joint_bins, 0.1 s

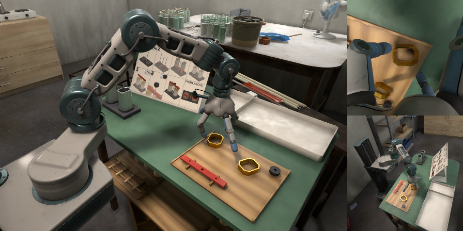R joints -23 65 36 86 0 58 -7, 544 -231 65, 0 0 -100, 82 -57 0, 79, tips 0 -49 157, 124 0 138, 0 49 157, -124 0 138. Torso joints 595. Base. Camera -123 -501 602, 68 48 -55, 58 -82 0

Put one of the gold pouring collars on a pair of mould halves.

128 128 130 129 128 125 128 125 128 128 128 128 128 128 128 128 128 128 128 128 128 128 128 128
